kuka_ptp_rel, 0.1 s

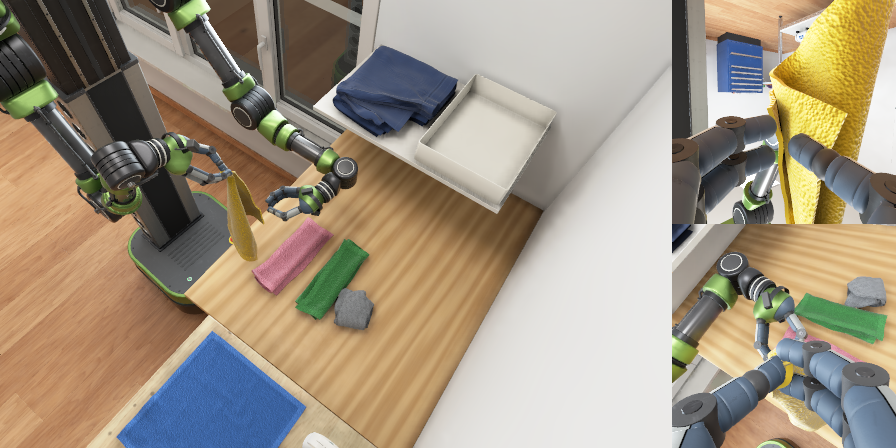R joints -1 20 133 80 -110 100, 503 -31 430, 49 57 -66, 62 -76 -20, 0, tips 0 -4 144, 12 4 147, -12 1 145. L joints 5 31 56 81 -100 162, 539 71 203, -69 -67 -26, 68 -73 8, 8, tips 0 12 142, 12 -13 144, -12 -13 144. Torso joints 672. Base. Camera 1077 -369 1241, -30 43 -85, 77 64 5

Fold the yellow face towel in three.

L: PTP_REL {A1 -0.60, A2 -0.75, A3 2.16, A4 -0.89, A5 -0.41, A6 0.68}
L: GRIP(20.1)
L: SET_thumb({thumb_x 0.0, thumb_y 5.6, thumb_z 1.7})
L: SET_index({index_x 0.0, index_y -4.7, index_z 1.4})
L: SET_middle({middle_x 0.0, middle_y -4.4, middle_z 1.4})
